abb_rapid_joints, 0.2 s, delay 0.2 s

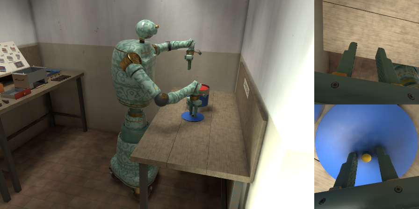R joints 55 18 -60 88 91 -122 47, 481 -92 842, 0 1 -100, 77 -64 0, 33. L joints 94 81 -75 122 139 -124 84, 375 379 1066, 1 0 -100, -1 -100 0, 33. Torso joints 338. Base. Camera 603 -1559 1537, -24 89 -39, 96 26 1
T_ROB_R: MoveAbsJ [54.6,18.5,-60.3,87.9,91.5,-122.3,46.9], vmax, fine, tool0;
T_ROB_R: g_MoveTo 33.0;
T_ROB_L: MoveAbsJ [93.9,80.6,-75.4,121.8,138.5,-124.1,84.2], vmax, fine, tool0;
T_ROB_L: g_MoveTo 32.8;
Set_torso [338.1];
Set_base [0.0,0.0,0.0];

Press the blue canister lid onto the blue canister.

T_ROB_R: MoveAbsJ [54.4,18.5,-60.2,87.7,91.1,-121.9,46.5], vmax, fine, tool0;
T_ROB_R: g_MoveTo 0.0;
Set_base [-0.1,0.0,0.0];
